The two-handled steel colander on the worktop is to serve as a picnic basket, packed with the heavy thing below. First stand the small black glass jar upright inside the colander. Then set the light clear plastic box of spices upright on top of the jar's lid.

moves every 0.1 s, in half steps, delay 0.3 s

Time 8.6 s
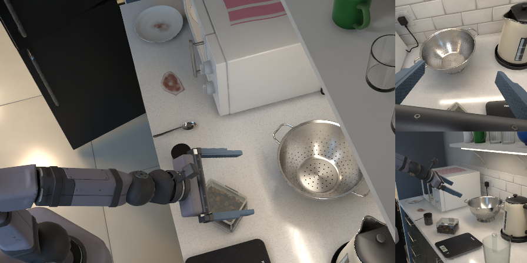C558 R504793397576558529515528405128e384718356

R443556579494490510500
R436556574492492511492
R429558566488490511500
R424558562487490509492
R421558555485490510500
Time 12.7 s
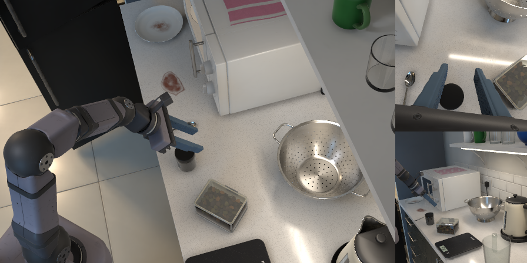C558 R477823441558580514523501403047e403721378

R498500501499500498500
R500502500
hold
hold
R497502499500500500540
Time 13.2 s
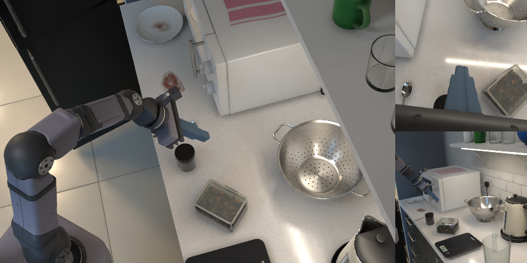C558 R481819440559580513521500402000e404721377

R481510499500496500540
R461522499500494500540
R441532496500492500540
R431540494500490500535
R426542495500488500500
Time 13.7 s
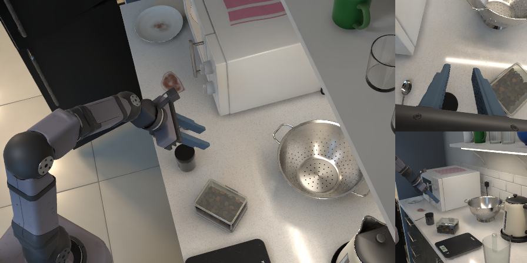C558 R479820440559580513522500403052e403721377

R426542495499488503500
R433540493499490503500
R445532496500492500500
R467518498
R490506499499498503500
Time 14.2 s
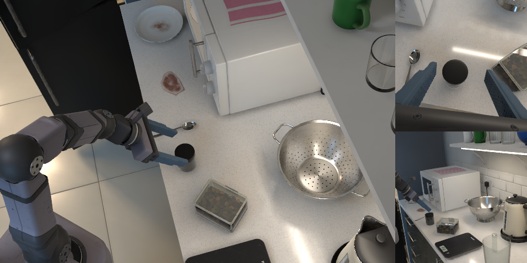C558 R460830439557580519532500405088e399720375

R500502500
hold
R503504501
R515522508
R532542512
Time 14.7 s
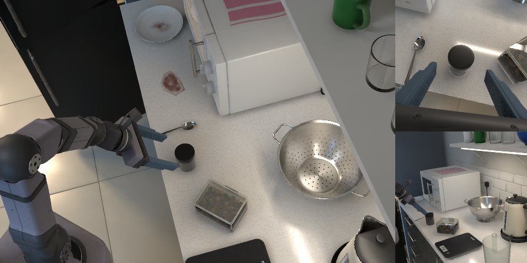C558 R454834438556580521535500406088e397720375

R544558517
R547564520
R539556517
R530540513
R515520508
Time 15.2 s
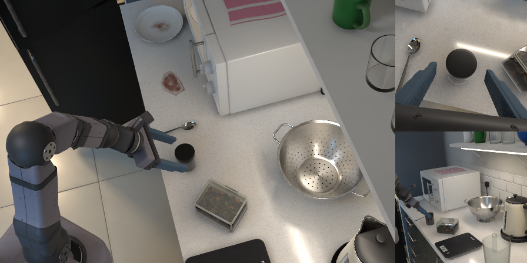C558 R462844441556580520535500406088e402723384

R506506503
R500500500
R500500500500500500460
hold
hold
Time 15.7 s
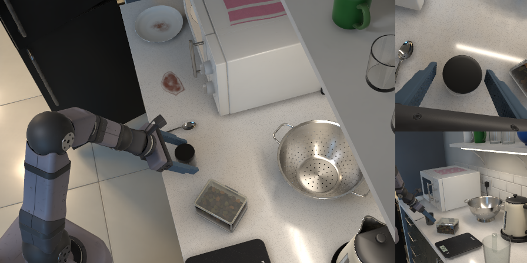C558 R467851444556580521535500406088e409729393

hold
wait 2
R504480498500502500500
R510458497500504500500
R517436498501508497500
R520426496501510497500
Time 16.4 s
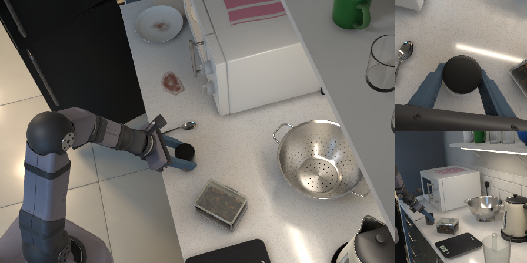C558 R467851444556580521535500406057e409729393

R528418496500510500500
R536414494500510500500
R551412488500510500500
R565418485500512500500
R580430484499512498500
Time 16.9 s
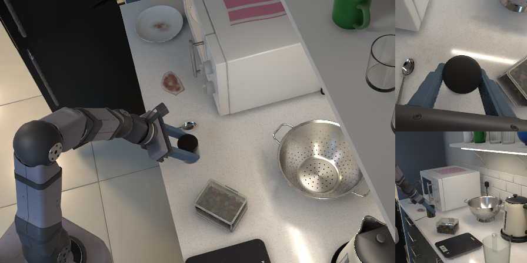C558 R473833443558580516527500404057e404723381

R591446482499512498500
R599464480501512497500
R605478479501512497500
R607488478499512498500
R607494478499512498500
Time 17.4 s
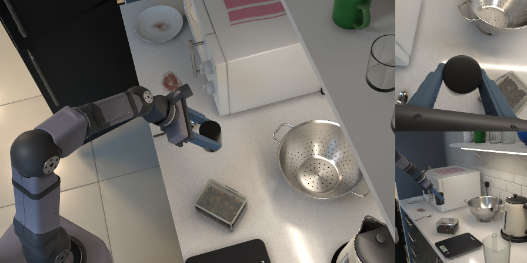C558 R490816439559580510517500401057e407722378

R607498478501512497500
R606498477501512497500
R607498478501512497500
R605498479501512497500
R603496480501512497500
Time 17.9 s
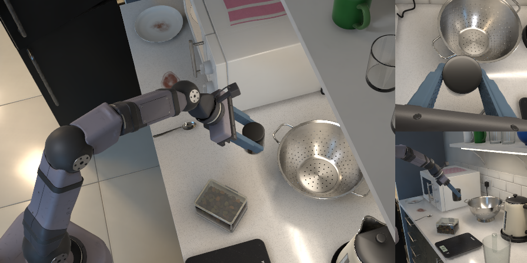C558 R518813433559580503506500400057e421729384

R601496481499512498500
R592506481499512498500
R581520485501510497500
R554538491503508496500
R528548494501508497500
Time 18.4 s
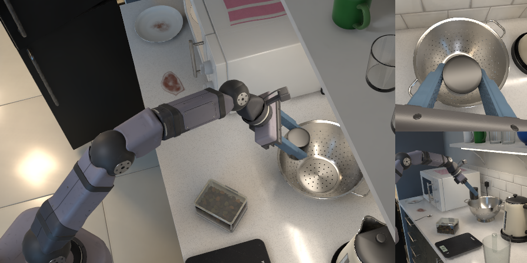C558 R548814427559581495493499400057e444750390

R509530500
R502508504
hold
hold
R501520502
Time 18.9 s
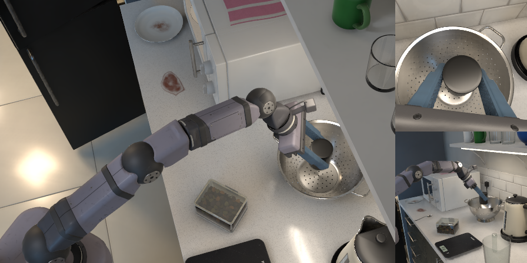C558 R558823425559580492487500401057e450761392

R502544504
R504566503
R505570504
R502568504
R504556503
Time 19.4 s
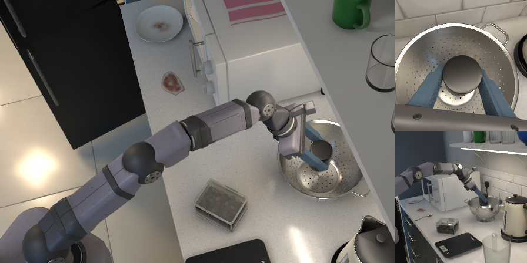C558 R558828425559580492487500401057e451763392

R502542504
R501530502
R500512500
R500502500
hold
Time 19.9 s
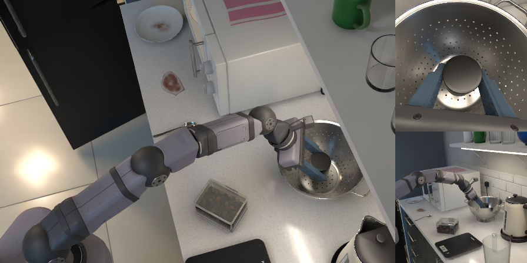C558 R559845426559580492487500401057e453771394

hold
R500504500
R500508500
hold
hold
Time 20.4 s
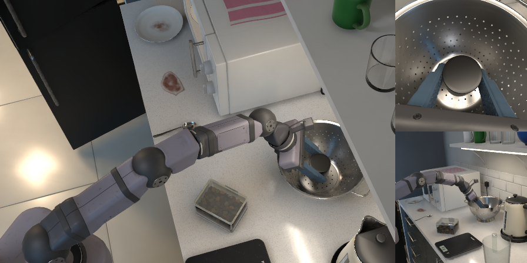C558 R559846426559580492487500401057e453771394

R500510500500500500525
hold
hold
hold
hold
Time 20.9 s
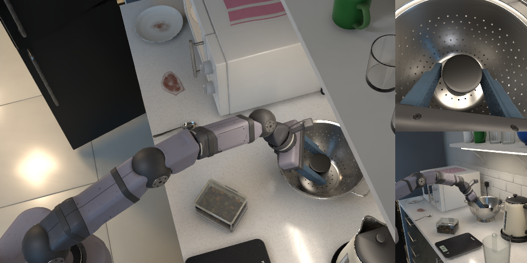C558 R559847426559580492487500401081e453771394

hold
hold
R489472501
R476440502500500500503
R463414504
R454408503500500500503
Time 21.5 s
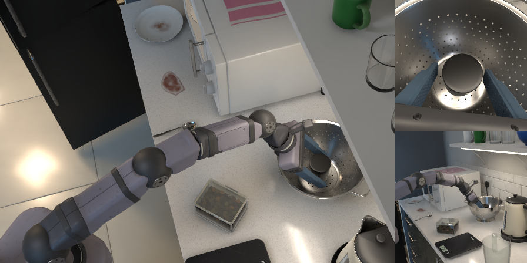C558 R559847426560580492487500401082e453771394

R440410499500502500500
R424422494498506501511
R406446485498512501500
R394470478498518501509
R390488474500520500500
